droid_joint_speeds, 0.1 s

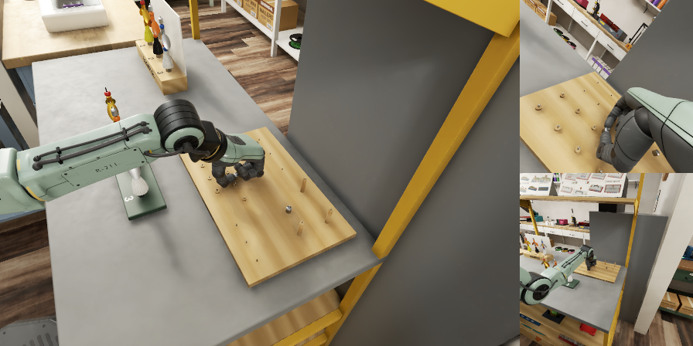R joints 17 23 77 12 -62 -19, 725 -140 15, 5 0 -100, 100 0 5, 1, tips 22 40 129, 24 69 131, 8 53 89, -13 49 80. Torso joints 720. Base. Camera 408 -553 570, 48 51 -72, 77 -64 6

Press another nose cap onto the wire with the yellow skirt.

[0.00, 0.00, 0.00, 0.00, 0.00, 0.00, 1.00, 0.000, 0.000, 0.000, 0.000, 0.000, 0.000, 0.000, 0.000, 0.000, 0.000, 0.000, -0.010, 0.000, 0.000, 0.000, 0.00]
